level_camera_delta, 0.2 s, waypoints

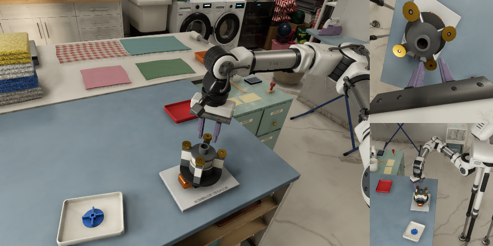R 99 439 535, 0 100 0, -94 0 35, 33. Base. Camera 582, 4 60 80, 100 -7 0

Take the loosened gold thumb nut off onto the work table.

R500499499500562499500 B500500500
